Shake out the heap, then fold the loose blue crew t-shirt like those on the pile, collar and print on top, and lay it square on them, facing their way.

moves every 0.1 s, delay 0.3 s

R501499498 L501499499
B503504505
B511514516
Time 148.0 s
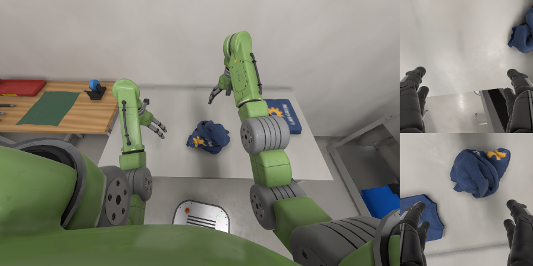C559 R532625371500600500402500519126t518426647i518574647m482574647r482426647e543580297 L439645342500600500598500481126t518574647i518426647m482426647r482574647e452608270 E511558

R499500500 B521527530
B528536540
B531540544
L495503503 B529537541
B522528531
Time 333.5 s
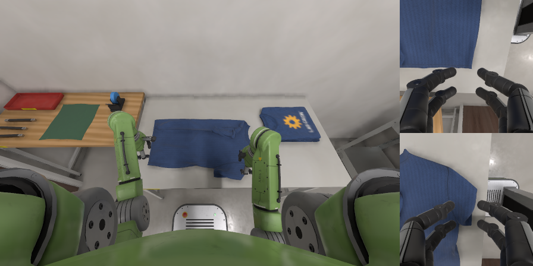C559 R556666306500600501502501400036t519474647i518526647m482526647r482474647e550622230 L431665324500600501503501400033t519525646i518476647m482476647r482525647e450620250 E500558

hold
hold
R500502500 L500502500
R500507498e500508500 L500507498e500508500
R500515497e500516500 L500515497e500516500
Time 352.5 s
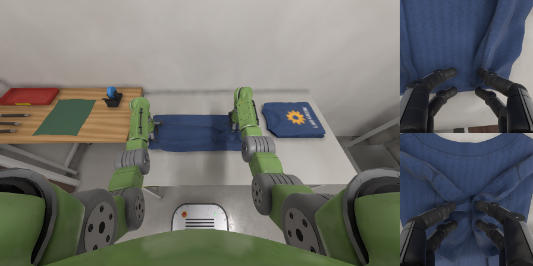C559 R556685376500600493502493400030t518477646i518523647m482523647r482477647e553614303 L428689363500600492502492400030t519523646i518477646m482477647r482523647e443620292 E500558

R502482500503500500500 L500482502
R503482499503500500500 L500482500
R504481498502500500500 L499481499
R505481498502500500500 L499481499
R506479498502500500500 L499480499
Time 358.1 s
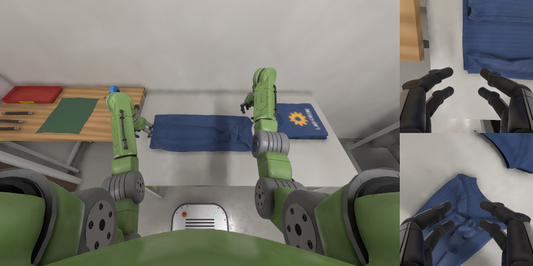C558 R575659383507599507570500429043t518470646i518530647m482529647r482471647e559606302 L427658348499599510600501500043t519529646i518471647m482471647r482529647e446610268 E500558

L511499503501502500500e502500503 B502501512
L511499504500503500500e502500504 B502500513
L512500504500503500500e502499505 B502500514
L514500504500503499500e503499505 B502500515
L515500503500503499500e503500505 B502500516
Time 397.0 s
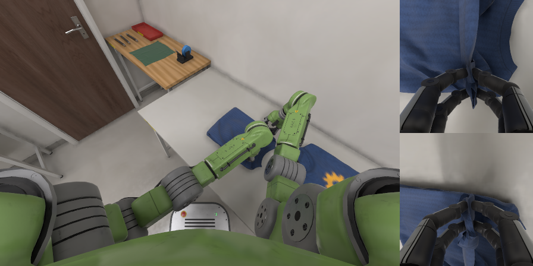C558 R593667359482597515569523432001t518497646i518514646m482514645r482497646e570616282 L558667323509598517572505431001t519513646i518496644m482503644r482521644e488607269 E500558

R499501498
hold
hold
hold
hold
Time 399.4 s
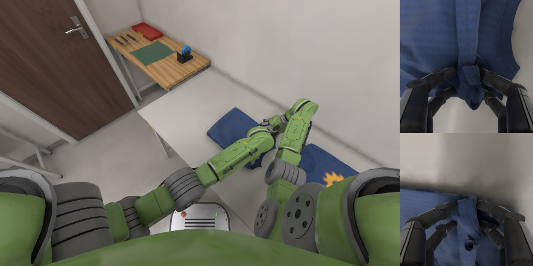C558 R595671357478596517568528432031t518476647i518523647m482524647r482476647e570619280 L559671321508598517572506431030t519523647i518477647m482477647r482522646e490608269 E500558

Rt500503500i500496500m500496500r500504500 Li500501501m500501501r500498501
Rt500500501m500501502r500499502 Lt500501501i500498502m500498502r500501502
Ri500502501 Lt500501501i500498501m500498501r500502501
Ri500501501m500501501r500499501 Li500498501m500498501r500502501
R500499499
R502499496499500499500i500501501m500501500 L502500496499500499500i500498501
R505500493498500498500t500500501r500499501 L505500493497500497500t500501501m500499501r500501501
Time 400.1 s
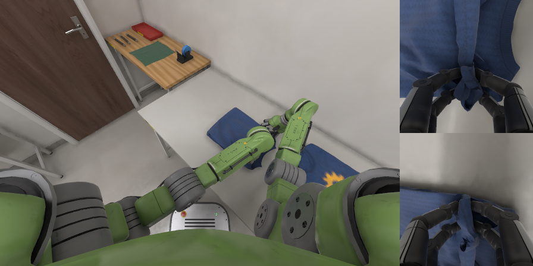C558 R595671357478596517568528432013t518483645i518512645m482514645r482486645e570619280 L559671322508598517572506431014t519516645i518486645m482485645r482512645e490608269 E500558

R509500489496500496500t500499501i500501501 L510500489496501496500
R512500486496499496500 L512501486495501495500
R514500484497499496500m500500501 L514501483495501495500
R515500483498500497500t500501500 L515500483497501496500t500499500
R514499484498500498500 L515499484498501497500
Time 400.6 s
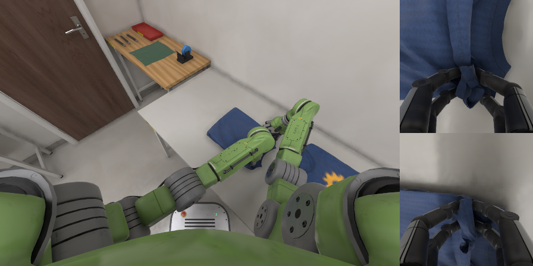C558 R599672353482598513570522432016t518483646i518514646m482515646r482484646e571618279 L564672317513599511572499430017t519517646i518484646m482483646r482514646e490608268 E500558

R514498484 L514499484498501498500
R513495484499500499500i500499500r500501500 L513496485499500498500
R513491485500500498500 L512491486500500498500
R511486488 L508486489501500498500
R508483491501500499500 L505483494
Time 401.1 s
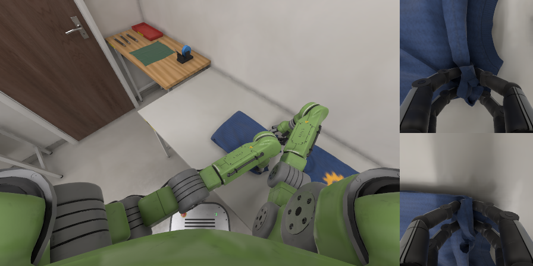C558 R607671345485598510570518431015t518483647i518515646m482515647r482484647e572618276 L571672309517598507571493430016t519516646i518484646m482483646r482514646e493607267 E500558

R505482494501500498500t500501500 L501482497501500499500
R504481496502500498500 L500481499502500499500
R504479496502500498500 L498480500502500499500i500500501
R503478496i500499500m500499500 L496478501502500499500
R502477498501500498500t500498500i500504500m500503500r500497500 L495477502
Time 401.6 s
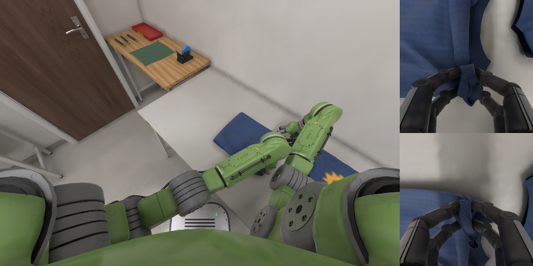C558 R611663341488598513571517432014t518484647i518514646m482515647r482485646e572615273 L574663307520598509571492430016t519516646i518484646m482483646r482514646e493605265 E500558

R501477498501500498500t500493500i500509500m500508500r500492500 L494477503502500500500
R500480498501500499500 L494481504t500505500i500495500m500495500r500508500
R499484499501500499500 L494485503501500499500t500507500i500493500m500494500r500509500
L496491501
R499497499 L498497500
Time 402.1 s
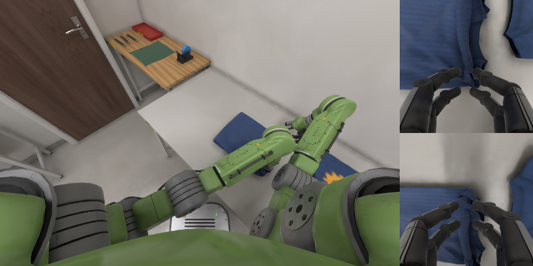C558 R613652340491598515571517432026t518479647i518520646m482520647r482479646e572611273 L572652308521597512571494429018t519517646i518483647m482483646r482515646e491601265 E500558

hold
hold
L499499499
hold
hold
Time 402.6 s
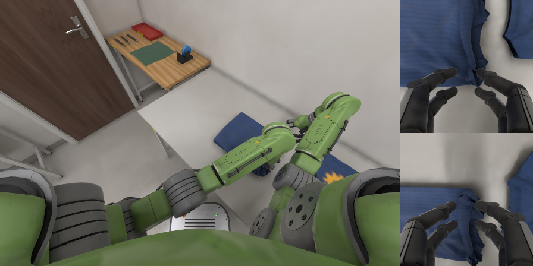C558 R613650341491598515572517432029t518477646i518523646m482523647r482477647e572610272 L572650309522597513571493429030t519523646i518477647m482478646r482523646e491601265 E500558

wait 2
B500501498
B500502492
B500505485
B500507478
R498498499 B501510471
B501512463
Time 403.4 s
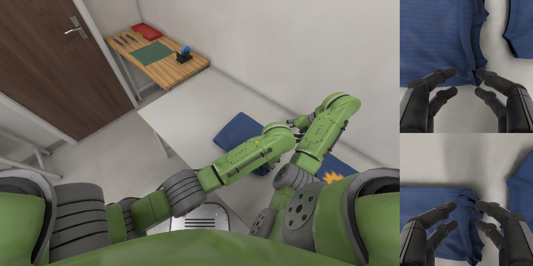C558 R613650340491598515572517432029t518477646i518523646m482523647r482477647e572610272 L572650309522597513571494429030t519523646i518477647m482478646r482523646e490601265 E500558

B501514456
B501515450
B502517445
B502519440
B502521434
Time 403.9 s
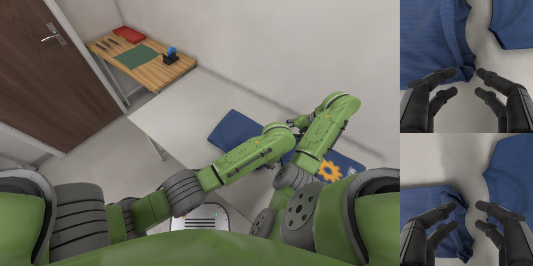C558 R613650341491598515572517432029t518477647i518523646m482523647r482477647e572610271 L572650309522597513571494429030t519523646i518477647m482478646r482523646e490601265 E500558

B502522429
B502523426
B502525422
B503526419
B503526416
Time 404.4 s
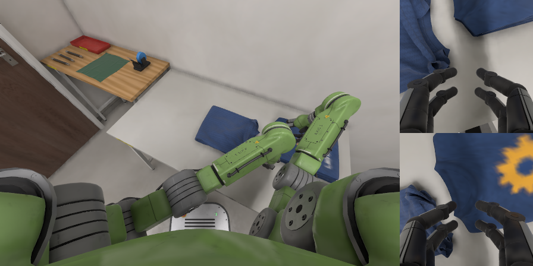C558 R613650341491598515572517432029t518477647i518523646m482523647r482477647e572610271 L572650309522597513571494429030t519523646i518477647m482478646r482523646e490601265 E500558

B503527415
B503527414
B503528413
B503527413
B503527414
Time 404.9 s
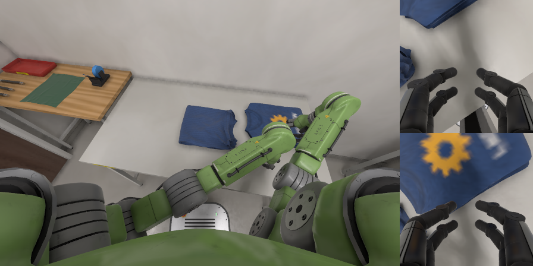C558 R613650341491598515572517432029t518477646i518523646m482523647r482477647e572610270 L571650309521597513571494429030t519523646i518477647m482478646r482523646e490601265 E500558

B503527415
B503526417
B503525419
B503524423
B502524427
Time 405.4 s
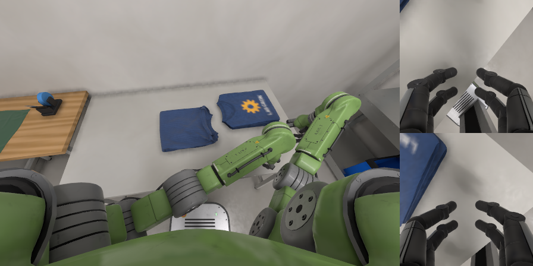C558 R613650341491598516572517432029t518477646i518523646m482523647r482477647e572610271 L572650309521597513571494429030t519523646i518477647m482478646r482523646e490601265 E500558

B502522431
B502520435
B502518441
B501517447
B501515453
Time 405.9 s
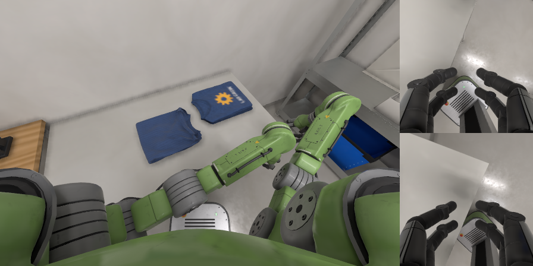C558 R613650341491598515572517432029t518477646i518523646m482523647r482477647e572610273 L572650309521597513571494429030t519523646i518477647m482478646r482523646e491601265 E500558

B501513459
B501511465
B500509472
B500506480
B500504487
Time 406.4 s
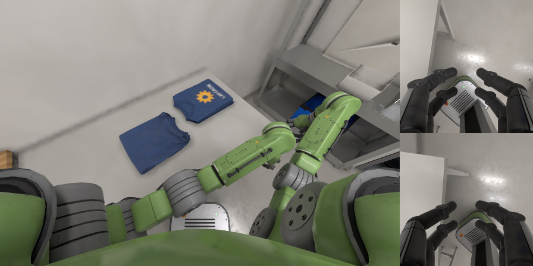C558 R613650341491598516572517432029t518477646i518523646m482523647r482477647e573610272 L572650309522597513571494429030t519523646i518477647m482478646r482523646e491601265 E500558

hold
hold
hold
R491498501499503500500t500495500i500505500m500505500r500495500 L490498502500503501500t500505500i500495500m500494500r500506500
R482498502499507500500t500489500i500511500m500511500r500489500 L480496505500507502500t500511500i500489500m500489500r500511500
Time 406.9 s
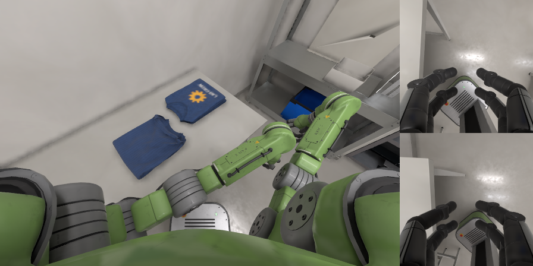C558 R613650341491598516572517432029t518477646i518523646m482523647r482477647e573610273 L572650309522597513571494429030t519523646i518477647m482478646r482523646e491601265 E500558

R472497504498511499500t500485500i500516500m500516500r500485500 L468495510499511503500t500515500i500485500m500484500r500516500
R464497505497514499500r500488500 L460493513499513505500i500488500r500512500
R460497506496515500500t500494500 L456493515499515505500
R461498506496515500500 L457494515499515506500
R462498506496515500500 L458495516499515506500
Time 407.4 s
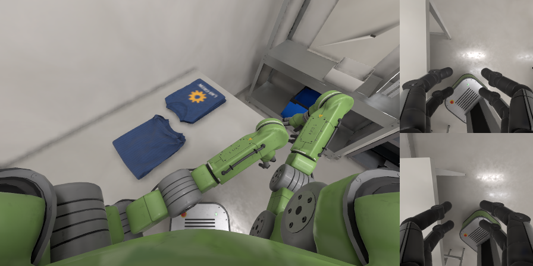C558 R604649342494599514563515424054t518465647i518535647m482535647r482465647e567612272 L562649312520598510562495422055t519536646i518465647m482465647r482535647e484601266 E500558

R461498505497515500500 L458496517499515506500
R460499504497515500500 L458497517499515506500
R460499504497515500500 L458497518499515506500
R460499504496516500500 L458496518499516506500
R460499504496516500500e488488502 L459497519499515506500e494515511
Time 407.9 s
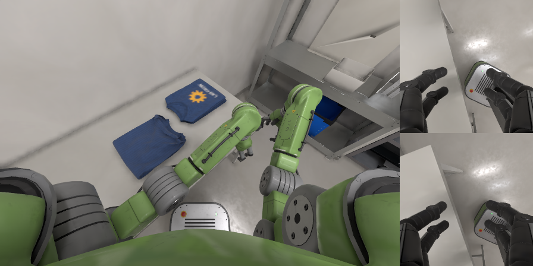C558 R587649345497600509542509410062t518461647i518539646m482539647r482461647e561613272 L542646320513599505541499409062t519539646i518461647m482461646r482539646e477600267 E500558

R460499504496515500500 L460498520500515505500e495516512
R460499502497515501500e494493503 L461499521500515505500e494508511
R460498502498515501500e489496504 L461499520500514505500e492500510
R459500501498514500500e494497502 L461500521500514503500e492503510
R459500501499513500500e493497503 L461500522500514502500e490503510
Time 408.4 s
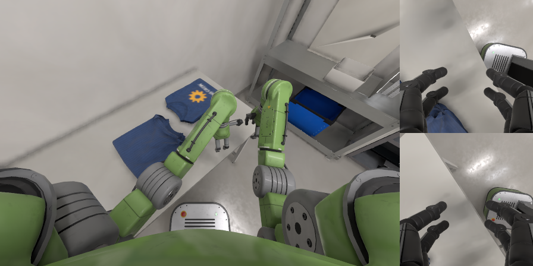C558 R564648348500600502512502401062t518461647i518539646m482539647r482461647e554609274 L519645331504600501512500401062t519539646i518461647m482461646r482539646e472603271 E500558

R459501501500513500500e488502504 L461501522500513501500e495500507
R459500501500513501500 L462501522500512500500
R459501500500513501500e488500503 L462502523500513500500
R459501500500512501500e487498504 L462502524501513501500e495502509
R459502499500512500500e487499504 L463504523501513501500e495499507
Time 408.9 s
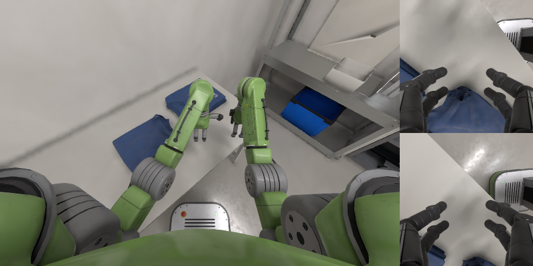C558 R545648349501600500489500401062t518461647i518539646m482539647r482461647e549608275 L501645342500600500489500401062t519539646i518461647m482461646r482539646e467604275 E500558

R459503499501513500500 L463504524501513500500
R459503499501513501500 L463504525500513500500
R458503499500513501500 L463505525500512500500
R458504498500513501500 L464506526501513500500
R458504497500513501500 L464506526501513500500
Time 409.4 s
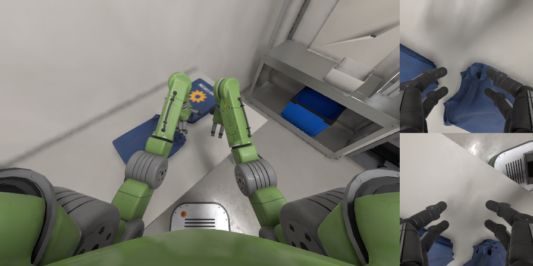C558 R521650349501600500464501407062t518461647i518539646m482539647r482461647e540610278 L479647356501600500463500407062t519539646i518461647m482461646r482539646e461604285 E500558

R458504497500513501500 L464506526501513501500
R458504497500513501500 L465507527502513501500
R458505496501513501500 L466508528502513500500
R458505496501513501500 L466508528501513500500
R459505496500512500500 L467508528501512501500
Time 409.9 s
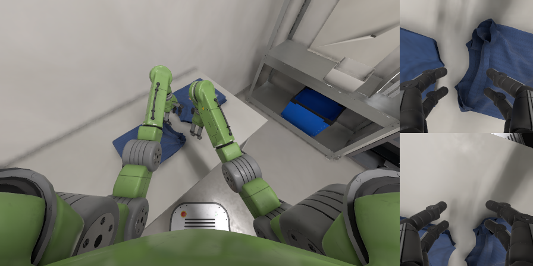C558 R499653348501600500443500418062t518461647i518539646m482539647r482461647e531612282 L460651370500600499443499418062t519539646i518461647m482461646r482539646e454605296 E500558

R466503496500510501500e482496506 L474507523501510501500
R476502496501507501500 L482505516502507500500
R489501497501504501500 L492502508502504500500
L499499502
R501499499
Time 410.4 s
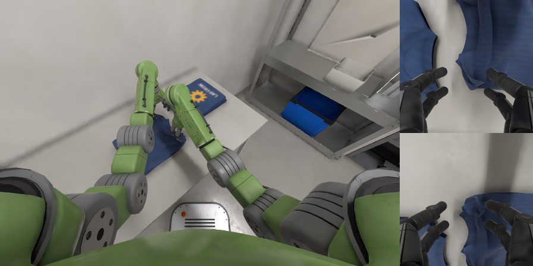C559 R479655346501600500427500432062t518461647i518539646m482539647r482461647e521612285 L444655384500600499427499432062t519539646i518461647m482461646r482539646e448601308 E500558

hold
hold
R501499499
L502500499
L503499499
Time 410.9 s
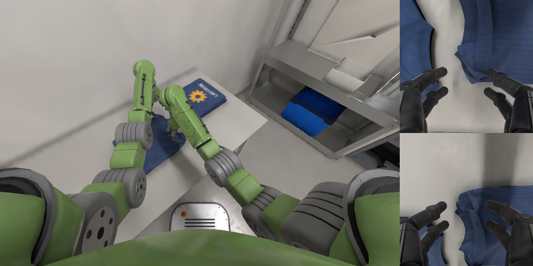C558 R476656346500600500425500434062t518461647i518539646m482539647r482461647e520612285 L442655386500600500425500434062t519539646i518461647m482461646r482539646e447602309 E500558

L503499499
hold
hold
R501505499499500501500t500501500i500499500m500499500r500501500 L500504498499500501500t500499500i500501500m500501500r500499500
R501512500 L500511498499500502500
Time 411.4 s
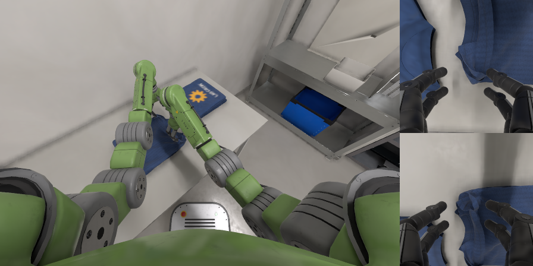C558 R477655346500600500425500434062t518461647i518539646m482539647r482461647e521612285 L442656386500600500425500434062t519539646i518461647m482461646r482539646e448602309 E500558

R501519500498500502500 L500519498498500502500
R501524500497500503500 L499523498498500503500
R501527500497500504500 L498526497498500503500
R501526500498500504500 L498525497498500503500
R501521500499500503500 L498520497498500503500
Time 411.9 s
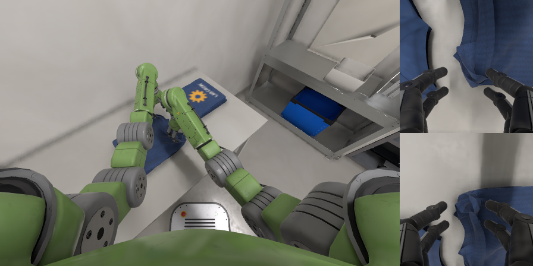C558 R477662346498600498425497434061t518462647i518539647m482539647r482462647e521615286 L442662386498600498425497434061t519538646i518461647m482461646r482539646e448603310 E500558

R501515499499500502500 L499514498
R500507499 L500507498500500501500
L501501498500500501500
hold
hold
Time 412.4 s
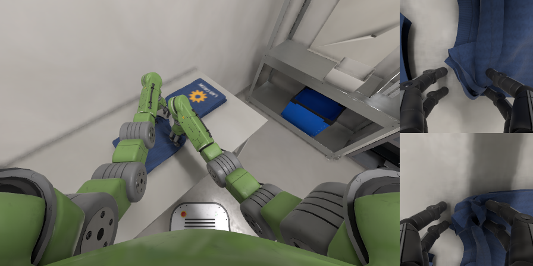C559 R476672347494600494426491434061t518462647i518539647m482539647r482462647e523619286 L441672385494600494425492434061t519538646i518462647m482461646r482539646e449605311 E500558

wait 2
R502499499
R503499500
hold
R502500499
Lt499501501
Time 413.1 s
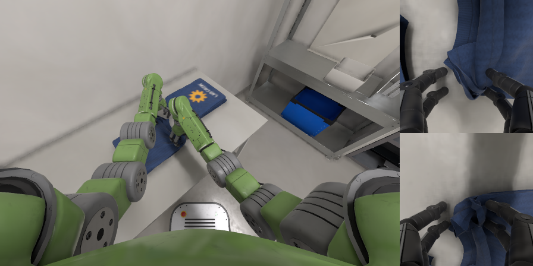C559 R476673347493600494426491434061t518462647i518539647m482538647r482462647e523619286 L441673385493600494426491434061t519538646i518462647m482461646r482539646e449605311 E500558

R501499499
hold
R501501499 L500501499
R501503499 L500502499
R500504499 L500503498t501500500
R500504499 L501503498r500499501
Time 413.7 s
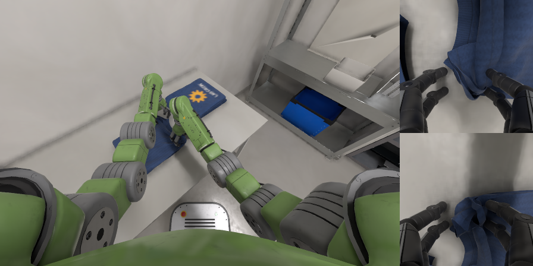C559 R477673347493600494426491434061t518462647i518539647m482538647r482462647e523619286 L441673385493600494426491434061t518539647i518462647m482461646r482539646e449605311 E500558

R501504499 L501503498t501500499
R501504499
L500503498
hold
hold
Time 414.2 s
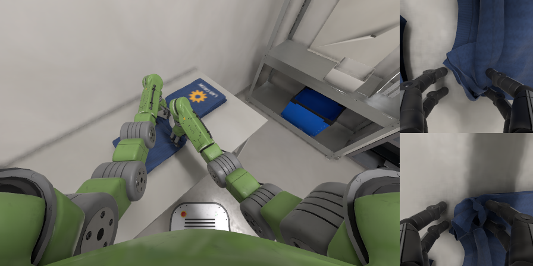C558 R477675347493600494426491434061t518462647i518539646m482539646r482462647e523620286 L440674385493600494426491434061t519538647i518462647m482461646r482538647e449605312 E500558

Lr500500499
Lt499501501
hold
R501503498 L501503498499500501500
Ri500499501 L501503499498500502500
R501504499 L501504499498500501500
Lt500501500
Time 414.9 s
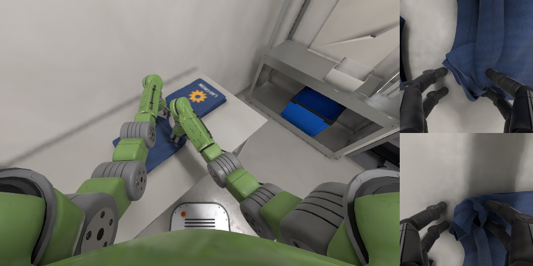C558 R477675347493600494426491434061t518462647i518539646m482539646r482462646e523620287 L440674385492600494426490434061t518538647i518462647m482461646r482538646e449604312 E500558

Li500499500
Rr500499500 L500505497r500500501
Rt500499500i500499500 L500506497
Lm500500501r500499501
Rm500500501
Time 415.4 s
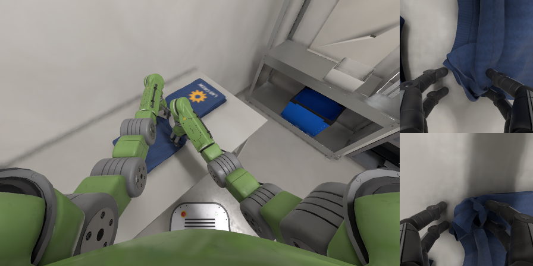C558 R476675348493600494426491434060t518462647i518539647m482538646r482462646e523620287 L440674386491599492426488434060t518539647i518462646m482462646r482539646e449603314 E500558

Rr500499501 Lt501500500
Li500498501r500499500
hold
R500505499t500502500i500498500m500498500r500501500 Lt500499501i500501501m500502501r500498500
Rt500507500i500493500m500493500r500507500 Lt500493500i500507500m500507500r500493500
Rt500512500i500488500m500488500r500512500 Lt500488500i500512500m500512500r500488500
R501504499t500506499i500490499m500490499r500510499 Lt500488500i500512500m500512500r500488500
R502504499t500517496i500473493m500472493r500525493 Lt500490498i500514497m500514497r500486497
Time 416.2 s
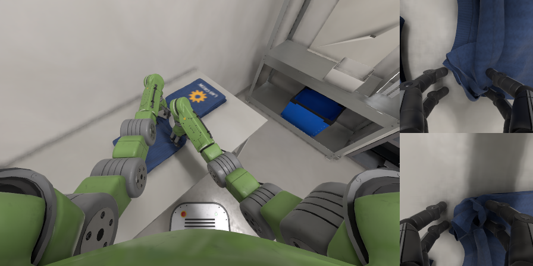C558 R476675348493600494426491434057t518464647i518537647m482537647r482462647e523620287 L440674386491599492426488434058t519537647i518463647m482463647r482537647e449603314 E500558

Rt500528489i500458482m500457482r500539482 Lt500476492i500530488m500530488r500468488
Rt500530487i500457478m500456478r500541479 Lt500466485i500542477m500542478r500455477
R502503500t500519493i500475489m500474488r500525489 Lt500471487i500535481m500533482r500463480
R501503499t500510498i500488497m500484495r500515496 L502504498t500482494i500520492m500519492r500478491
R501504498t500504500i500495501m500492499r500507500 L502505498t500489498i500511498m500511498r500486496
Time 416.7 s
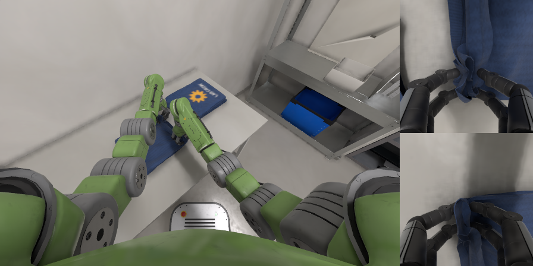C558 R477676347493600494426491434003t518488641i518507638m482510640r482491639e523620287 L440675385491599491426487434015t519519643i518488641m482490640r482513641e449603314 E500558

Rt500502501i500499502m500496501r500503501 Lt500495500i500504501m500503501r500494500
Rt500500501i500501502m500499501r500501501 L501507498t500496500i500501501m500501501r500497500
Rt500500501i500503503m500500502r500500502 L501507498t500498501i500500502m500498502r500499501
Rt500500501i500504503m500501502r500499502 Lt500499501i500499502m500497502r500501501
Rt500500501i500504503m500502502r500499501 Li500499501m500496502r500502502
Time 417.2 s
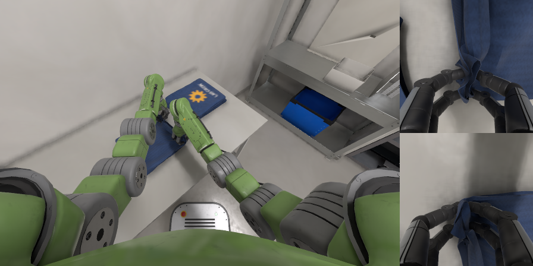C558 R476676348493600495426491434005t518487645i518508642m482510643r482489643e523620287 L440675386491599491426487434010t519515644i518490643m482491643r482511643e449603315 E500558

Ri500504503 Lt500500501i500500501
R501505499 L501506497i500500501m500497501r500503501
Ri500505502m500503502r500500501 Lt500501501r500503501
R501505498i500505502r500499501 Li500501500m500498501
Rt501500500 Li500501499
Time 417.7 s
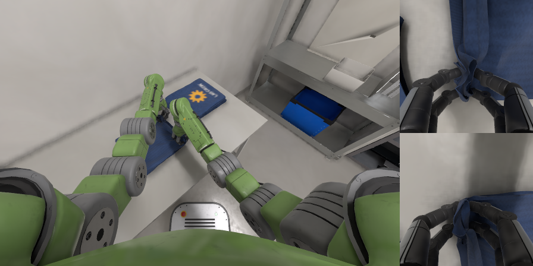C558 R476675348493600495426491434007t518486646i518509644m482511644r482487645e523620287 L440675386491599491426487434016t519516645i518484646m482486645r482513645e449602315 E500558

Rm500503502 L500507497m500498500r500502501
Li500500499m500499500r500503501
Lt500501501
Rt499500500 Li500501500
hold
hold
Li500501500m500499500
Ri500505502
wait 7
Rt500507498i500495499m500493499r500509497 L500506497t500494499i500511497m500510497r500492498
Rt500517492i500480491m500479491r500524488 Lt500484494i500526488m500525489r500477490
R501504498t500527485i500468480m500466479r500536477 Lt500474487i500538477m500537478r500465479
Rt500527483i500465476m500464475r500538474 Lt500472484i500538475m500535476r500465476
